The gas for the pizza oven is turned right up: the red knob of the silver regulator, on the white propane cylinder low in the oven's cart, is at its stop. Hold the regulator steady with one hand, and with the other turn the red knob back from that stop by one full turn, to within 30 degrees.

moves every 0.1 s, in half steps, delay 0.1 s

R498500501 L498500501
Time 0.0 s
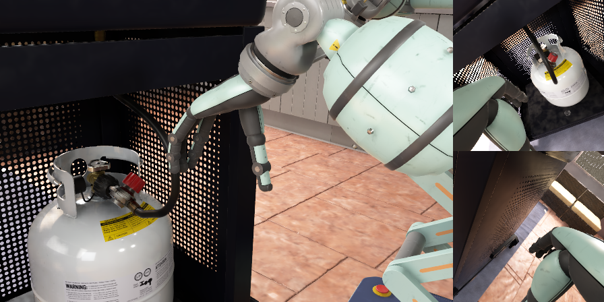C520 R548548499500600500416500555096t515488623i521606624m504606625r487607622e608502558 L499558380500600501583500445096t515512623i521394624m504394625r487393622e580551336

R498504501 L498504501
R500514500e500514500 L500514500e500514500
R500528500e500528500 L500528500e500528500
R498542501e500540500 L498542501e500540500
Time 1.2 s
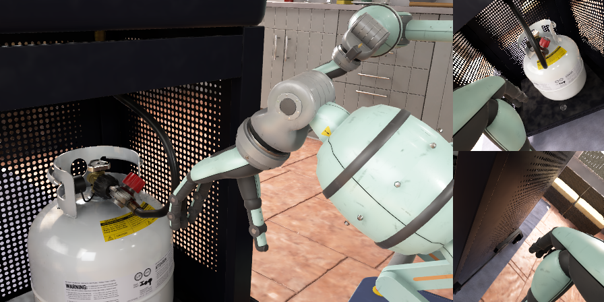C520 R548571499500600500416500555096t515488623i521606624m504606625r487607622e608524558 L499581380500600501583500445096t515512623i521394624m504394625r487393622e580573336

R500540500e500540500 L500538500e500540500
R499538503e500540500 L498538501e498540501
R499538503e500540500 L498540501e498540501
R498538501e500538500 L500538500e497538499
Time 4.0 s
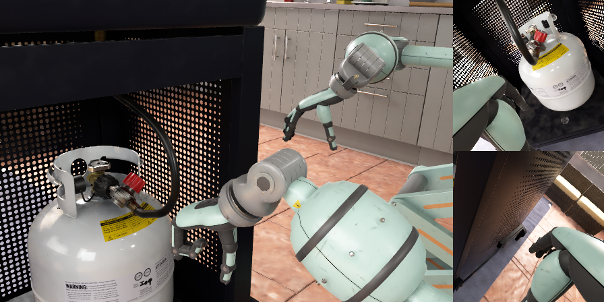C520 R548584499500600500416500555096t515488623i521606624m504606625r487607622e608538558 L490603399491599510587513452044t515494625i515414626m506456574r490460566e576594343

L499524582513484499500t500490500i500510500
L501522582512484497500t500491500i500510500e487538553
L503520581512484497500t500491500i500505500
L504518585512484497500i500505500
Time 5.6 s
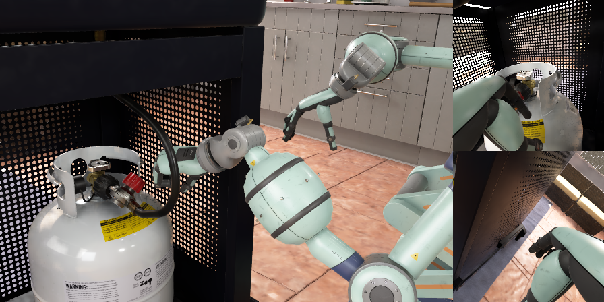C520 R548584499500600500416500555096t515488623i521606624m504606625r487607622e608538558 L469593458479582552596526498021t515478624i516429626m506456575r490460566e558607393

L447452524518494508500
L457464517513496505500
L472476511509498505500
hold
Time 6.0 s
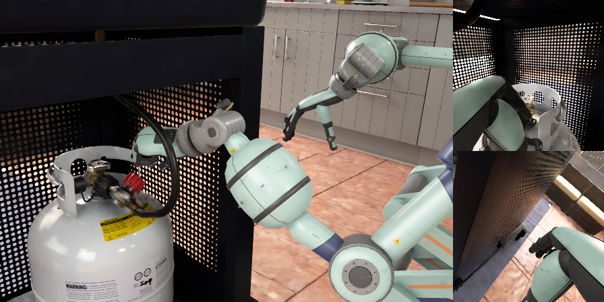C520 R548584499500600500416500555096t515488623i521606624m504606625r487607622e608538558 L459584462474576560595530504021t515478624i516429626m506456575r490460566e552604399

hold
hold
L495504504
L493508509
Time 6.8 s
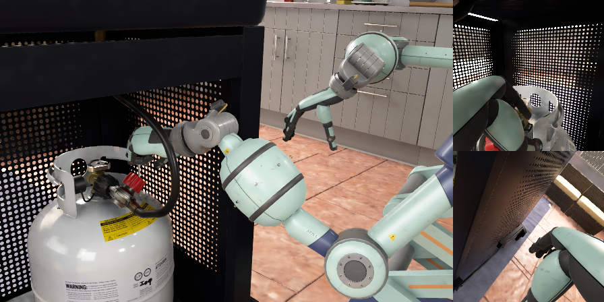C520 R548584499500600500416500555096t515488623i521606624m504606625r487607622e608538558 L456587467473575560595531504021t515478624i516429626m506456575r490460566e552603402

L488516518
L487514516
L490510513
L493508509
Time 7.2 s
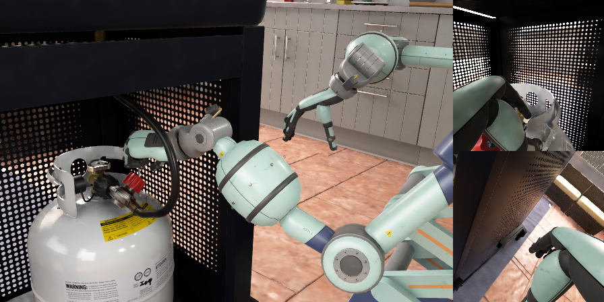C520 R548584499500600500416500555096t515488623i521606624m504606625r487607622e608538558 L454590470473575560595531504021t515478624i516429626m506456575r490460566e551603405

hold
hold
hold
Lt500497500i500504500
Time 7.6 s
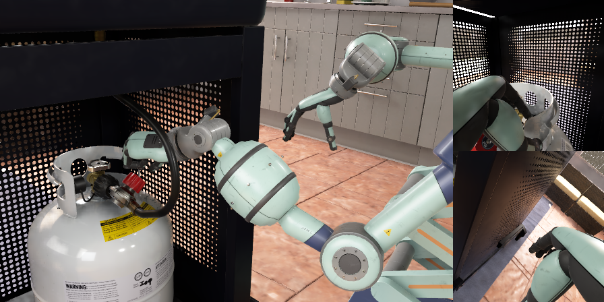C520 R548584499500600500416500555096t515488623i521606624m504606625r487607622e608538558 L454590470473575560595531504021t515478624i516429626m506456575r490460566e551603405

Lt500495500i500506500
hold
Lt500496500i500506500
Lt500496500i500506500
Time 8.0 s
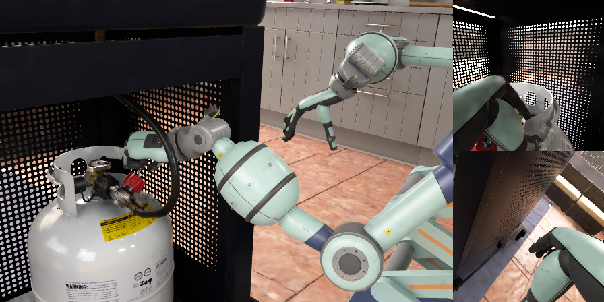C520 R548584499500600500416500555096t515488623i521606624m504606625r487607622e608538558 L454590470473575560595531504013t515473624i516435626m506456575r490460566e551603405

Lt500496500i500506500
Lt499496500i500506500
Lt500496500i501506500
Lt500496500i500502499
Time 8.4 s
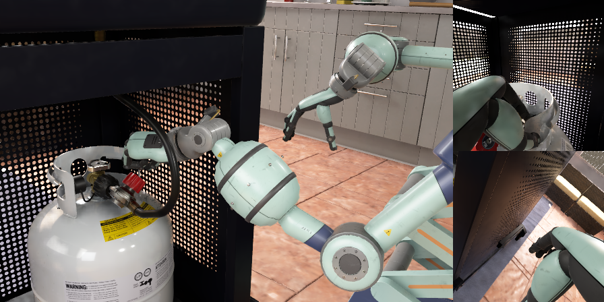C520 R548584499500600500416500555096t515488623i521606624m504606625r487607622e608538558 L454590470473575560595531504005t515469624i516441626m506456575r490460566e551603405

Lt500495500i500501499
Lt500495500
Lt500495500
Lt500495500
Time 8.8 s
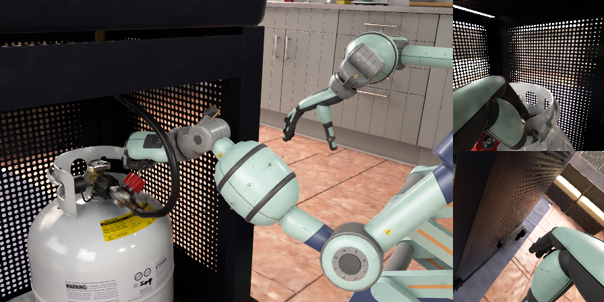C520 R548584499500600500416500555096t515488623i521606624m504606625r487607622e608538558 L454590470473575560595531504000t515463624i516440626m506456575r490460566e551603405

Lt500495500
Lt500495500
Lt500497499i501505499m500500499
L501500502501500497500t501487494i503516494m500500497r500500498
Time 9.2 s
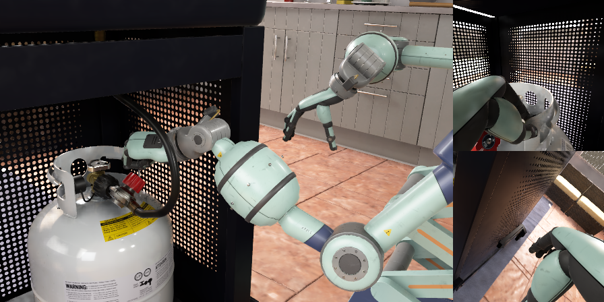C520 R548584499500600500416500555096t515488623i521606624m504606625r487607622e608538558 L454590470473575560595531504000t515458624i516441626m506456575r490460566e551603405

L504498500500500496500t503477488i505526488r500500497
L509498501499500492500t502482491i504523490m500500497r500500497
L515496500500502489500t501482491i505527488m500500497r500500497
L519494499501502487500t501481490i506531484m500500497r500500497
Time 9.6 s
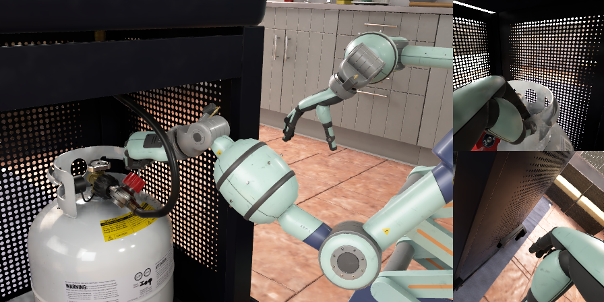C520 R548584499500600500416500555096t515488623i521606624m504606625r487607622e608538558 L455590470478577561597525504000t517449620i515437627m506456570r490460562e550602405

L522494500501504487500t501482490i507538479m500500497
R500498500 L524494501501504487500t502478487i508541478m500500497r500500497
L526494500500504489500t502481488m500500497
L527494502501504491500m500500497r500499497
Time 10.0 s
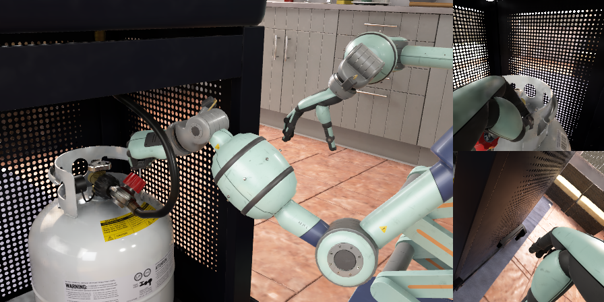C520 R547584499500600500416500555096t515488623i521606624m504606625r487607622e608538558 L458590470485578561599517503000t518442617i515431627m507456567r490460559e549601406

L527496502501504493500t502485490i509546477m500500497
L529496501500504496500m500500497r500499498
L529496501m500500497r500499499
L529496503499504498500t501488492m500500497r500499499
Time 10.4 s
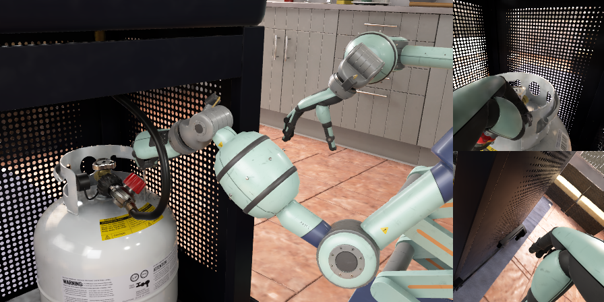C520 R547584499500600500416500555096t515488623i521606624m504606625r487607622e608538558 L461590469488578561599515502000t518439615i514428627m507455565r490458557e550602405

L529496503499506498500t501489493r500499499
L531496502r500499499
L531496502t501491494
L531496502502504499500
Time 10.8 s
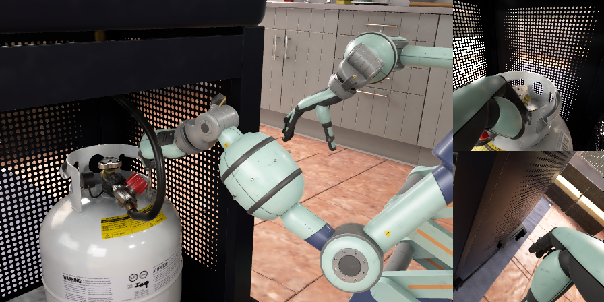C520 R547584499500600500416500555096t515488623i521606624m504606625r487607622e608538558 L465589469489578561599514500000t518438615i514427627m507455563r490457556e552603404

L531496502502506499500
L529496503
L525496503499504498500
L521496504
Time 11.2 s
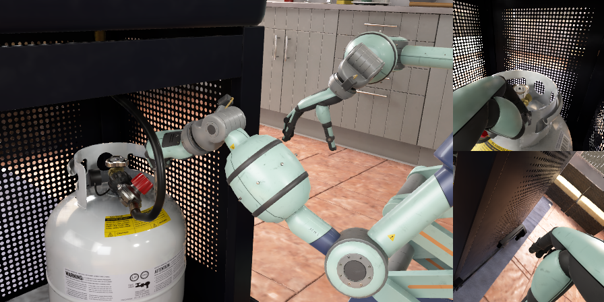C520 R547584499500600500416500555096t515488623i521606624m504606625r487607622e608538558 L468590469490578562599514498000t518438615i514427627m507455563r490457556e553604403

hold
hold
hold
hold
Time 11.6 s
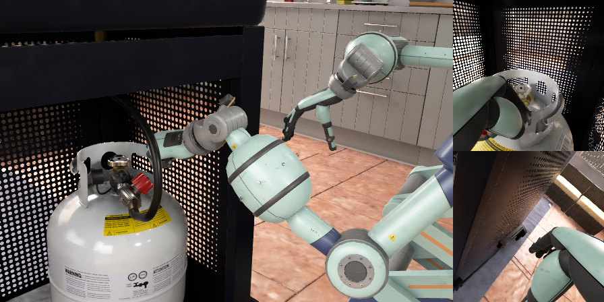C520 R547584499500600500416500555096t515488623i521606624m504606625r487607622e608538558 L468590469490578562599514498000t518438615i514427627m506455563r490457556e553604403

L512496504
L510496504
L507498506
L507498506
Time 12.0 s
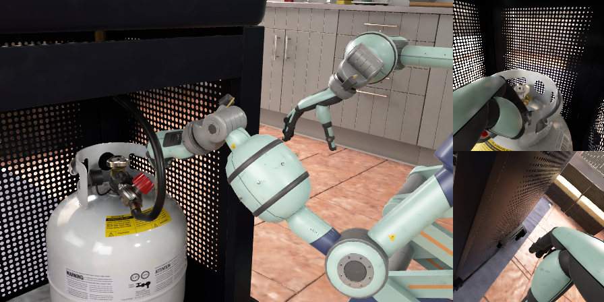C520 R547584499500600500416500555096t515488623i521606624m504606625r487607622e608538558 L467590469490578562599514498000t518438615i514427627m507455563r490457556e553604403

L507498506
L507498506
L505498507
L506498509
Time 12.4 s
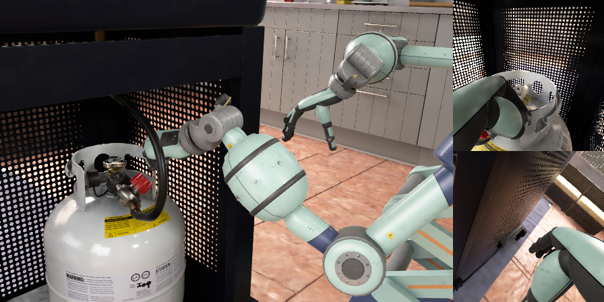C520 R547584499500600500416500555096t515488623i521606624m504606625r487607622e608538558 L466589469490578562599514498000t518438615i514427627m507455563r490457556e552603404

L507498508
L507500508
L508500510
L506500510
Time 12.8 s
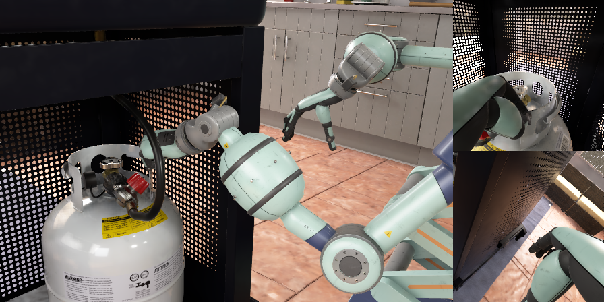C520 R547584499500600500416500555096t515488623i521606624m504606625r487607622e608538558 L464590469490578562599514498000t518438615i514427627m507455563r490457556e551602404

L504500509
L504500509
L502500510t501489492
Li509547478
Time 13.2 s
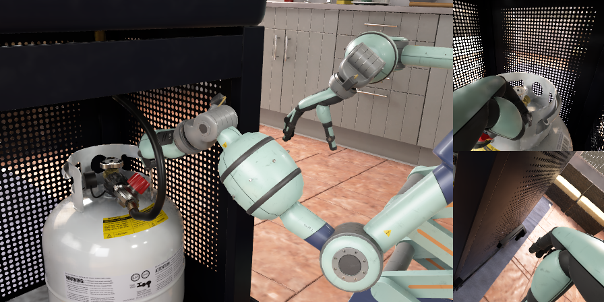C520 R548584499500600500416500555096t515488623i521606624m504606625r487607622e608538558 L464589470490578562599514498000t518440616i514430627m507455563r490457556e551602404

Lt502487491i509546479
hold
hold
hold
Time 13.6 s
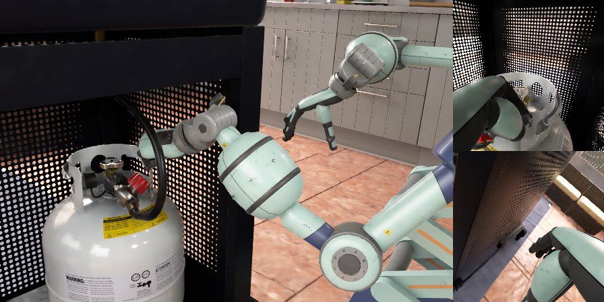C520 R548584499500600500416500555096t515488623i521606624m504606625r487607622e608538558 L463589470490578562599514498000t518441616i514431627m507455562r490457556e551602404

hold
L506502510
L509502511
L511500511
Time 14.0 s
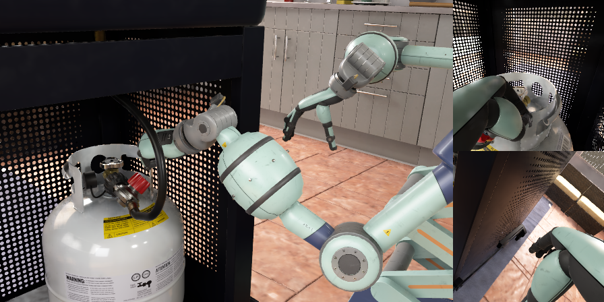C520 R547584499500600500416500555096t515488623i521606624m504606625r487607622e608538558 L464589470490578562599514498000t518441616i514430627m507455562r490457556e551602404

L513500512
L515500511
L517500510
L518500512t501489493i509548477
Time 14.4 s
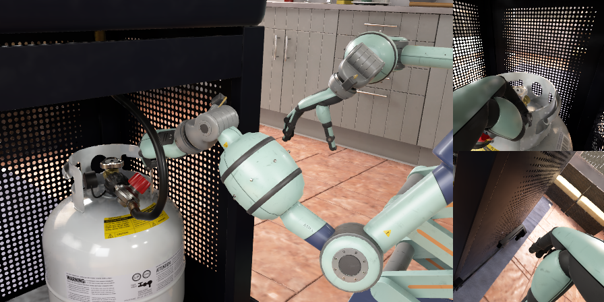C520 R547584499500600500416500555096t515488623i521606624m504606625r487607622e608538558 L464590470490578561599514499000t518439615i514429627m507455562r490457556e551602404

L518500512
L519500510
L519500510i510549477
L519500510
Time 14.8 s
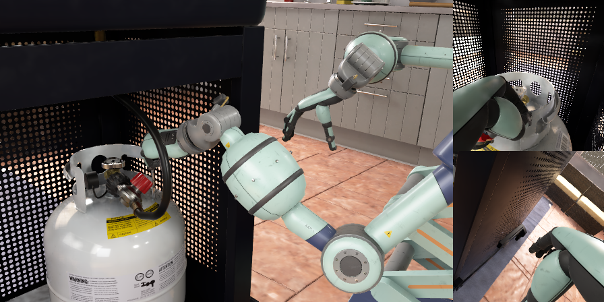C520 R547584499500600500416500555096t515488623i521606624m504606625r487607622e608538558 L465590470490578561599514498000t518439615i514428627m507455562r490457556e552603404

L519500510
L521500509
L522500511t501491494
L521500509
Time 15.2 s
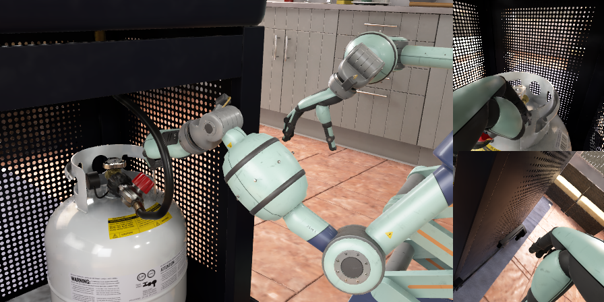C520 R547584499500600500416500555096t515488623i521606624m504606625r487607622e608538558 L466590470490578561599514498000t518438614i514427627m507455562r490457556e552603404

L521500509
hold
hold
L516500508
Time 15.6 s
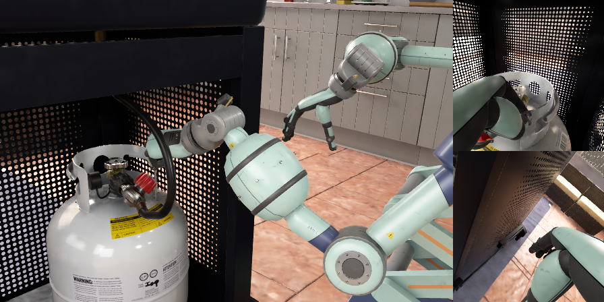C520 R547584499500600500416500555096t515488623i521606624m504606625r487607622e608538558 L467590470490578561599514498000t518438614i514427627m507455562r490457556e553604404

hold
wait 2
L516500507
L517500506
L519500503
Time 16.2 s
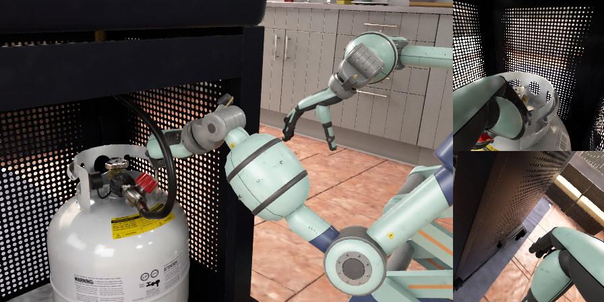C520 R547584499500600500416500555096t515488623i521606624m504606625r487607622e608538558 L467590470490578562599514498000t518438614i514427627m507455562r490457556e553604404

L519500503
L520500501
L520500501
L519500499
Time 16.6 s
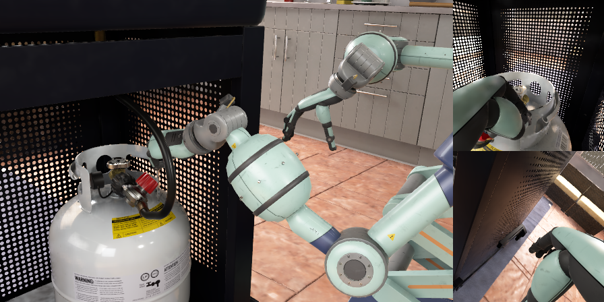C520 R547584499500600500416500555096t515488623i521606624m504606625r487607622e608538558 L468590470490578562599514498000t519438614i514427627m507455562r490457556e553604404

L519500499499500498500
L520500496
L520500496
L518500497
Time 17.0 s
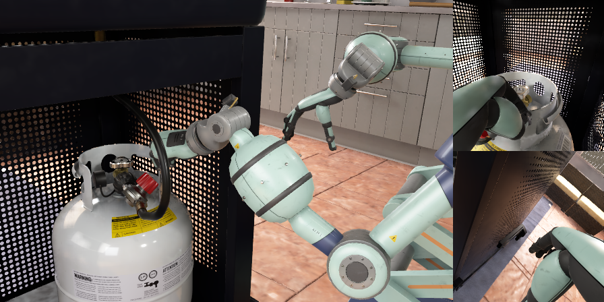C520 R547584499500600500416500555096t515488623i521606624m504606625r487607622e608538558 L470590470490578562599514498000t519438614i514427627m507455562r490457556e554605403

L517500495499500498500
L517500495499498498500
L517500495
L517500495500498500500
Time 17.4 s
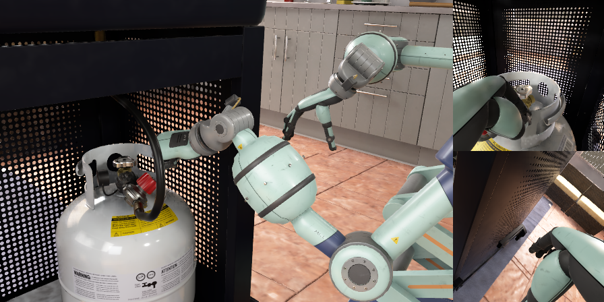C520 R547584499500600500416500555096t515488623i521606624m504606625r487607622e608538558 L471590469489578561599514499000t519438614i514427627m507455562r490457556e555606403

L517500495
L519500494500500500500
L519500494500500500500
L517500493501500502500
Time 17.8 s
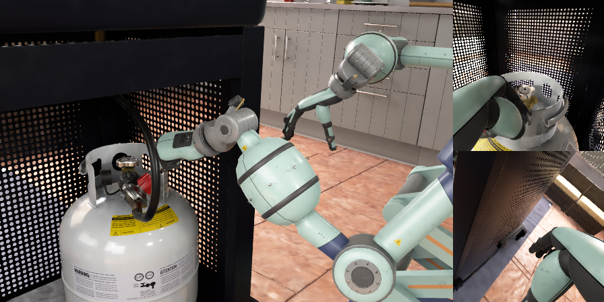C520 R547584499500600500416500555096t515488623i521606624m504606625r487607622e608538558 L472590468488578562599515500000t519438614i514427627m507455562r490457556e557607402

L517500493499502503500
L519500492500502504500
L519500492500502504500
L519500494500502504500
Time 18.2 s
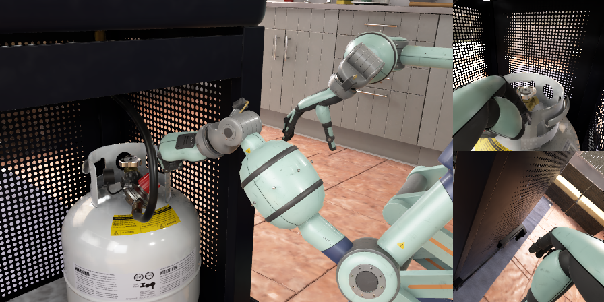C520 R547584499500600500416500555096t515488623i521606624m504606625r487607622e608538558 L474590468486577562598519499000t519438614i514428627m507455562r490457556e558608400

L517500495500502504500
L517500493499502503500
L517500493499502503500
L519500492499502503500
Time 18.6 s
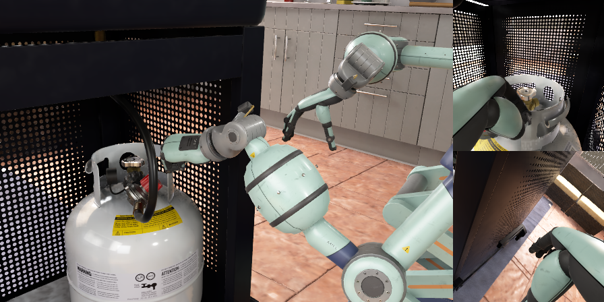C520 R547584499500600500416500555096t515488623i521606624m504606625r487607622e608538558 L475590467485577562598521497000t519438614i514428627m507455562r490457556e560609399

L519500494
L519500494500502500500
L517500495
L517498495
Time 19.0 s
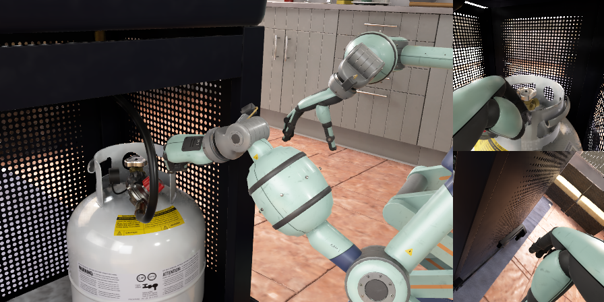C520 R547584499500600500416500555096t515488623i521606624m504606625r487607622e608538558 L476590467485577562597522496000t519437614i514428627m507455562r490457556e561609398

L517498495
L519498494
L520498496
L520498496
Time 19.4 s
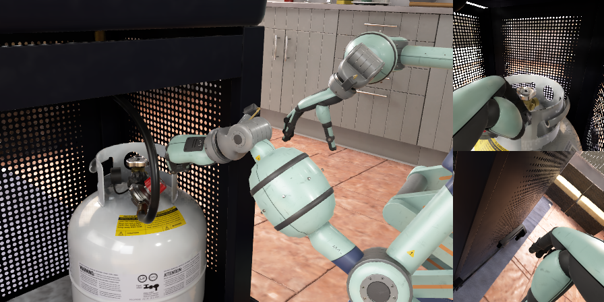C520 R547584499500600500416500555096t515488623i521606624m504606625r487607622e608538558 L478590466485577562597522496000t519437614i514428627m507455562r490457556e561610397

L518498497
L518498497
L518498497
L520498496
